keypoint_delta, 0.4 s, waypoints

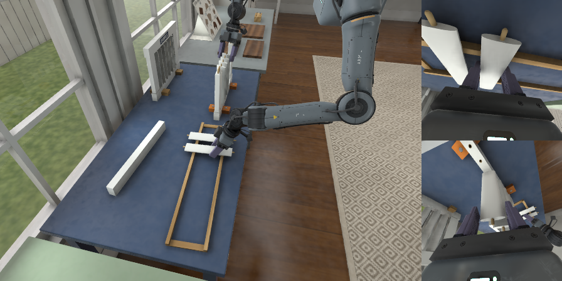R 77 541 1179, -21 94 -27, 79 0 -61, 58. L 16 741 731, -47 88 8, -16 0 -99, 47. Base. Camera 767, 0 68 73, 100 0 0

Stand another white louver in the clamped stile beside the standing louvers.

R499445499500500498501499499 L518439499498499519498496499
